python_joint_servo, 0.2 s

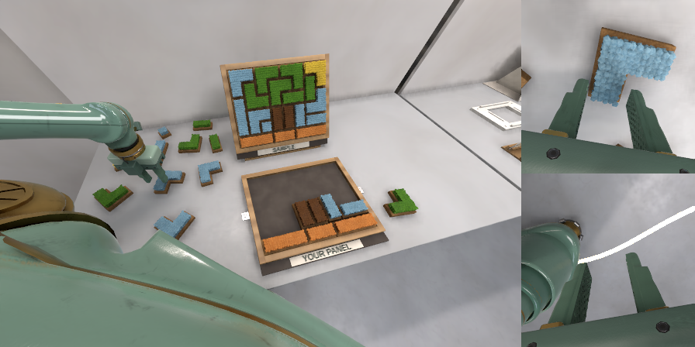R joints 98 116 -87 136 -124 111 -15, 248 -465 143, 0 0 -100, -2 -100 0, 36. L joints 58 105 -75 131 103 -76 76, 280 449 45, 0 0 -100, 44 -90 0, 39. Torso joints 289. Base. Head 26 54. Camera 151 32 486, 52 25 -81, 43 -90 0
right.servo_j([1.714, 2.027, -1.510, 2.372, -2.169, 1.942, -0.266])
right.gripper.move(0.036)
left.servo_j([1.011, 1.840, -1.307, 2.286, 1.791, -1.329, 1.330])
left.gripper.move(0.039)
torso.move(0.289)
base.move(0.000, 0.000, 0.000)
head.move(0.449, 0.950)

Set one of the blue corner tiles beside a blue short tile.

left.servo_j([0.999, 1.824, -1.325, 2.275, 1.759, -1.303, 1.330])
left.gripper.move(0.050)
